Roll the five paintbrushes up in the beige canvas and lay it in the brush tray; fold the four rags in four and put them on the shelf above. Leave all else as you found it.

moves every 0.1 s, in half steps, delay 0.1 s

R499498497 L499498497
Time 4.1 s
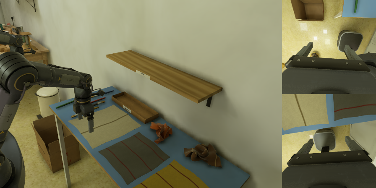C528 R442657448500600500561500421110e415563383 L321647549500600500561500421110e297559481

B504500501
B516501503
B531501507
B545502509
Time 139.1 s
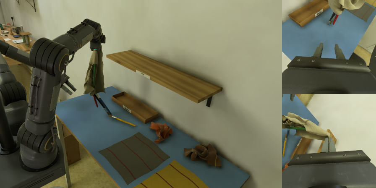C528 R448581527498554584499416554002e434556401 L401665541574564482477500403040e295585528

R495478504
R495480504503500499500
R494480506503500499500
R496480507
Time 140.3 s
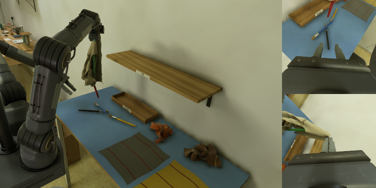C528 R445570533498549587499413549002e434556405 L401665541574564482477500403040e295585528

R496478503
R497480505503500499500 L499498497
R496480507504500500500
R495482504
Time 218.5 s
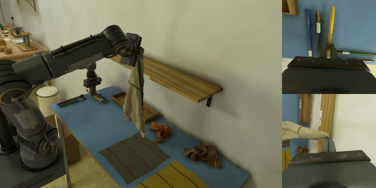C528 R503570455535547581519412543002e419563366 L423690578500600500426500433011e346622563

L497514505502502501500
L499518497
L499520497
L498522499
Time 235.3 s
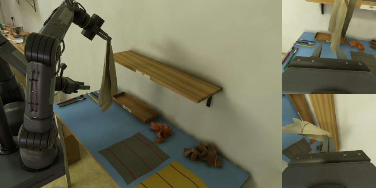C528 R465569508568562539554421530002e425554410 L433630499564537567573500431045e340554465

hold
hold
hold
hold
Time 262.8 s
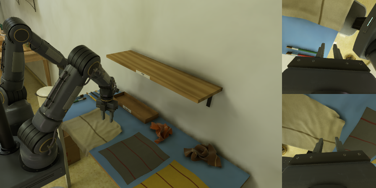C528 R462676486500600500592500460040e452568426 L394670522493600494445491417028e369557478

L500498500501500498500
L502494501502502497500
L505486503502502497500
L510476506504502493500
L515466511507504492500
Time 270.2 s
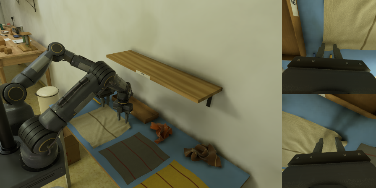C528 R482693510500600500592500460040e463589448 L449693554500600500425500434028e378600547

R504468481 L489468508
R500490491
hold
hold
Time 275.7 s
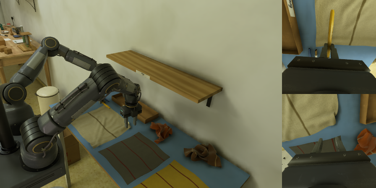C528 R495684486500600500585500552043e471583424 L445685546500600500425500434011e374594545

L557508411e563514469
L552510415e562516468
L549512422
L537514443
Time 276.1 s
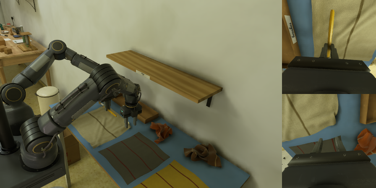C528 R495684486500600500585500552043e471583424 L457687527500600500425500434011e387596539

L524516461
L511514481
L501516494
L498518499
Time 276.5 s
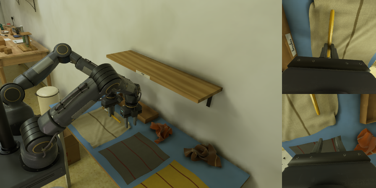C528 R495684486500600500585500552043e471583424 L463691518500600500425500434011e394599535

L497520501
L498524499
L498522499
L498512499
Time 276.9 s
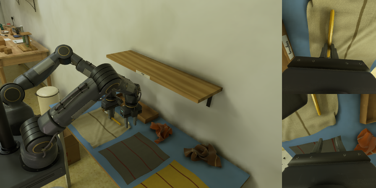C528 R495684486500600500585500552043e471583424 L463695518500600500425500434011e395601535

hold
hold
hold
L498500499500500500510
L498500499500500500508
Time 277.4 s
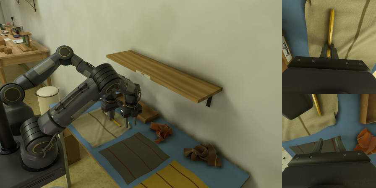C528 R495684486500600500585500552043e471583424 L463697518500600500425500434011e396602535

hold
hold
L497498501500500500497
hold
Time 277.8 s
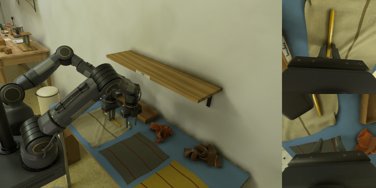C528 R495684486500600500585500552043e471583424 L463697518500600500425500434018e396602535

hold
L498498499
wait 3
L498482499
L498466499
L498462499
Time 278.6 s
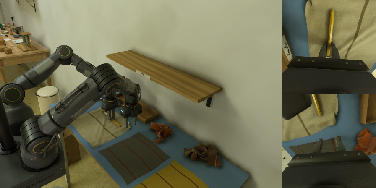C528 R495684486500600500585500552043e471583424 L463695518500600500425500434018e396601535

L497468501500500500503
L494474506
L488478514500500500504
L472482533
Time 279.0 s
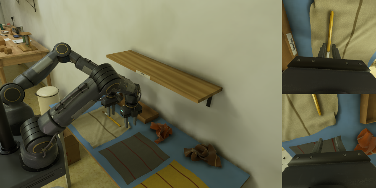C528 R495684486500600500585500552043e471583424 L463689519500600500425500434022e394598534

L460484551e457490528
L447486569e445490536
R497498501 L440488579500500500504e438490536
L436488590
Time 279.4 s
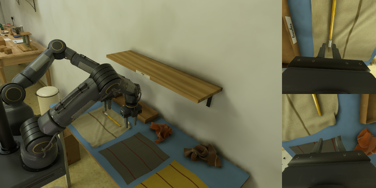C528 R495684486500600500585500552043e471583424 L456686529500600500425500434022e385595540

L436492590
L441494584
L448496576
L457498577
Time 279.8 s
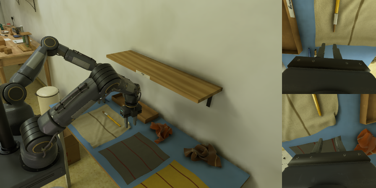C528 R495684487500600500585500552043e471583424 L442684549500600500425500434026e372592546

L464502576500500500503
L469506579
L471510580
L477514579e487534523
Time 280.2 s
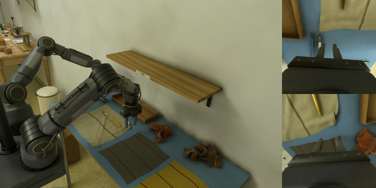C528 R495684487500600500585500552043e471583424 L434685566500600499425500434026e365594550

L478514575
L485514563
L488514550
L492516530
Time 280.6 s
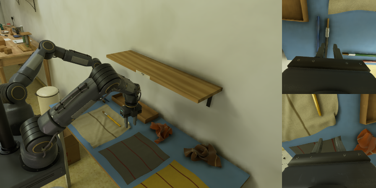C528 R495684487500600500585500552043e471583424 L431688580500600499425499434029e363601554

L496516516
L498516503
L498516499
L499518497
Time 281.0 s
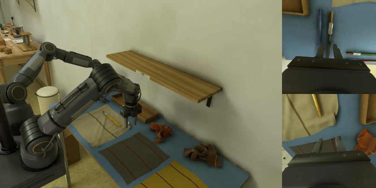C528 R495684487500600500585500552043e471583424 L430692585500600499425500434029e363604555

L501518498
L501520498
L499518497
L497512498
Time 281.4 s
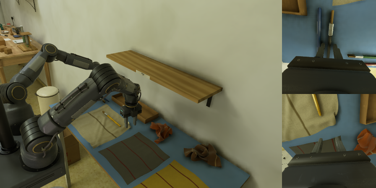C528 R495684487500600500585500552043e471583424 L430696584500600500425500434029e364606556

L498502499
hold
hold
L498500499500500500472
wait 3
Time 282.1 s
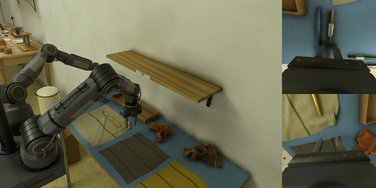C528 R495684487500600500585500552043e471583424 L430698584500600500425500434028e364607556

hold
hold
hold
hold
L497480496
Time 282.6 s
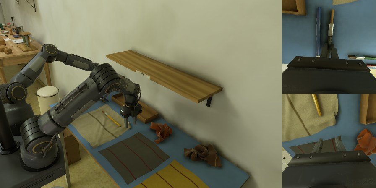C528 R495684487500600500585500552043e471583424 L430698585500600500425500434011e364607556

L497462496
L497456496
L495464493
L497472485
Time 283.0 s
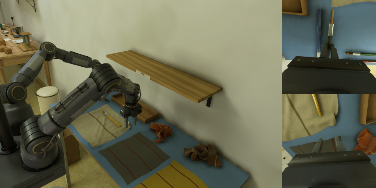C528 R495684487500600500585500552043e471583424 L430691584500600500425500434011e363603555

L500480472
L506486453
L512488433e501480489
L521488418e508480486
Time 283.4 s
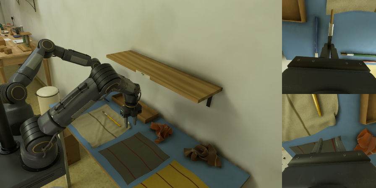C528 R495684487500600500585500552043e471583424 L430688579500600500425500434011e362599553

L527490407e517478482
L530492402e525480480
L532494403e530484480
L532498410e536490481
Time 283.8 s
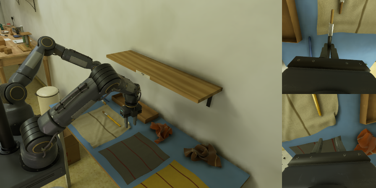C528 R495684487500600500585500552043e471583424 L436686558500600500425500434011e365594549

L537498413e540496481
L544502410e548502479
L547504407e556504474
L552506403e562508471
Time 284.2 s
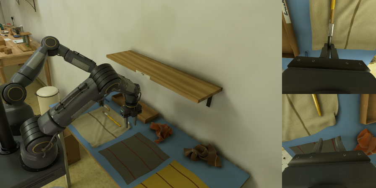C528 R495684487500600500585500552043e471583424 L445686539500600500425500434011e373592545

L552508408e563512469
L547512416e561516470
L539512430e552516472
L526512453e536514481
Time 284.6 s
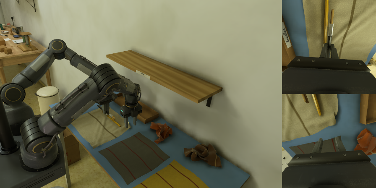C528 R495684486500600500585500552043e471583424 L455689520500600500425500434011e386594538

L517512470e525514489
L504512489
L500516496
L498518499
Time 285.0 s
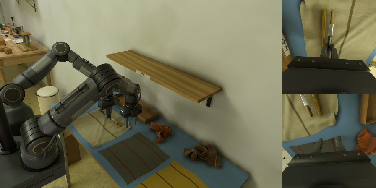C528 R495684486500600500585500552043e471583424 L459691515500600500425500434011e392596535

L497518501
L497520501
L497522501
L498514499
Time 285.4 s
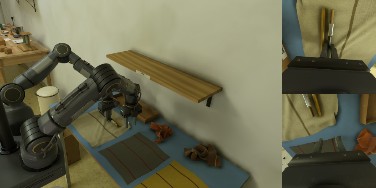C528 R495684486500600500585500552043e471583424 L459696515500600500425500434011e393598535

hold
hold
L498498499500500500510
L498498499500500500508
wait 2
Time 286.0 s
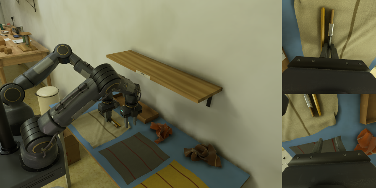C528 R495684486500600500585500552043e471583424 L459697515500600500425500434011e394599535

hold
L498498499500500500497
hold
hold
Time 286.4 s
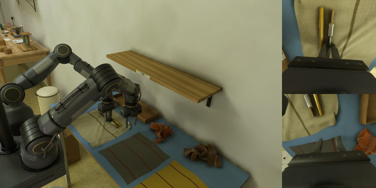C528 R495684486500600500585500552043e471583424 L459697515500600500425500434018e394599535

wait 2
L497482501
L497464501
L498460499
L497468501500500500503
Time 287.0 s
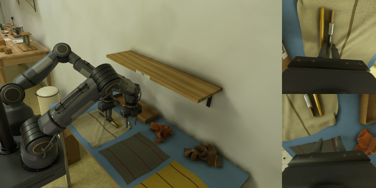C528 R495684487500600500585500552043e471583424 L459694515500600500425500434018e393597535

L492474509
L486480522500500500504
L473484540
L461484561
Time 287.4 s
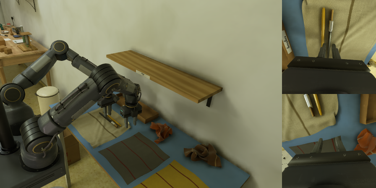C528 R495684486500600500585500552043e471583424 L458688517500600500425500434022e390594535

L453486579500502500500e445494536
L446488591500502500504e440496537
L444490599e437498534
L447492599e443500528
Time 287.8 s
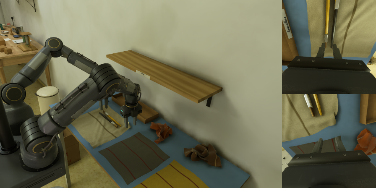C528 R495684487500600500585500552043e471583424 L448685533500600500424500435026e378592542

L454494591e454504525
L461494586502502501500e462508522
L470500582
L479502582501502498503
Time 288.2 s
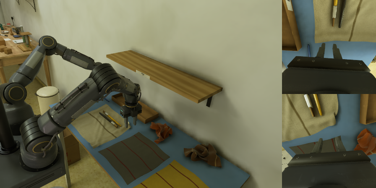C528 R495684487500600500585500552043e471583424 L439684553500600500424500435026e368592547

L488506583
L494508588
L498512589
L500514582502500501500
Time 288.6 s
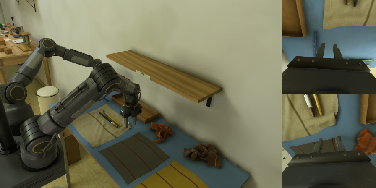C528 R495684487500600500585500552043e471583424 L436685571501600500423500436029e365598551

L501514572
L503514559
L504514539
L502514522500502500500
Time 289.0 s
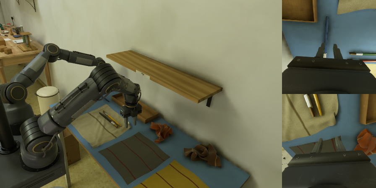C528 R495684487500600500585500552043e471583424 L436689587500600500423500436029e369606554

L500514509
L499516502
L500518500
L499520497
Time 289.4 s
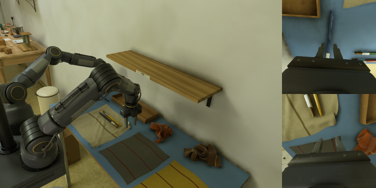C528 R495684487500600500585500552043e471583424 L437692590500600499423499437029e371610555

L499522497
L499522497
L498514499
hold
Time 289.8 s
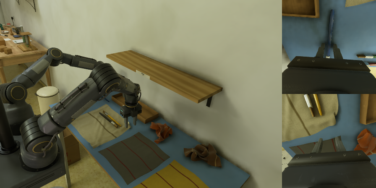C528 R495684487500600500585500552043e471583424 L437697590500600499423500437029e371612556

hold
L498500499500500500472
hold
hold
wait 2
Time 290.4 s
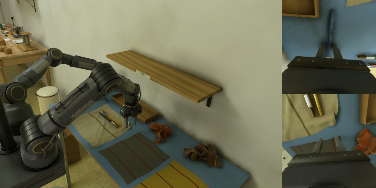C528 R495684487500600500585500552043e471583424 L437698590500600500423500437020e371613556

hold
hold
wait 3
L497480498
L497462496
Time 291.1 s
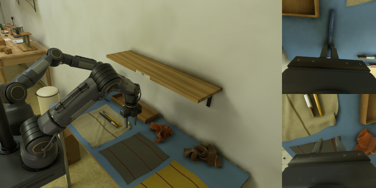C528 R495684487500600500585500552043e471583424 L437697590500600500423500437011e371613556

L496456495
L495464493
L493472487e489488499
L493482475
